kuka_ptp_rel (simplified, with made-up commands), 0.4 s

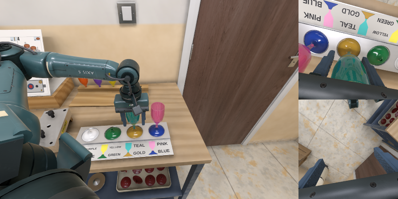R joints -23 134 51 102 -47 97 -137, 377 -248 333, 0 0 -100, 0 100 0, 110. L joints 112 72 -115 127 -87 83 -87, 349 291 75, 0 0 -100, -63 77 0, 59. Torso joints 360. Base. Head 35 38. Camera 99 48 451, 65 45 -61, 57 -82 0

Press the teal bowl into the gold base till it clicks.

R: PTP_REL {A1 -0.25, A2 0.45, A3 0.08, A4 -0.47, A5 0.12, A6 0.04, A7 -0.09}
L: PTP_REL {A1 -1.86, A2 0.10, A3 -0.78, A4 -0.38, A5 -1.81, A6 -1.71, A7 -0.27}
SET_torso({t1 -1.0})
